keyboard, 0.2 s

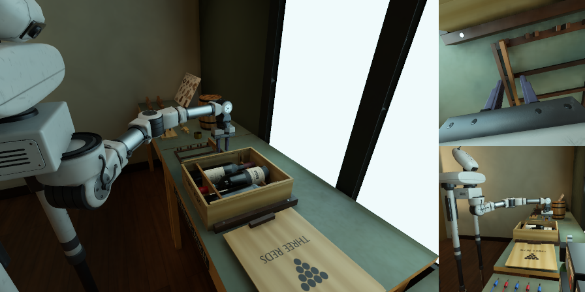R 19 511 1009, -1 100 0, -91 -1 -42, 34. Base. Camera 576, 0 44 90, 100 -1 0

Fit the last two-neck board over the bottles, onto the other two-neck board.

> f13
